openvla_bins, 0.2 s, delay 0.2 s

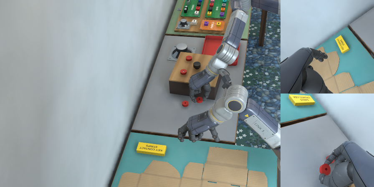R 245 23 1781, 10 73 68, -99 15 -1, 12, tips 15 28 124, 15 64 125, 6 45 63, -10 43 55, -22 42 51. L 203 153 1475, 10 73 67, 98 4 -19, 96, tips 15 12 123, 23 -106 124, 6 -106 125, -10 -40 66, -21 -39 60. Base. Camera 1288, -10 -73 -67

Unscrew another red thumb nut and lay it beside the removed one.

129 133 133 128 128 128 0 128 128 128 128 128 128 128 128 128 128 128 128 128 128 128 128 128 128 128 128 128 255 128 128 128 128 128 128 128 128 128 128 128 128 128 128 128 128 128 128
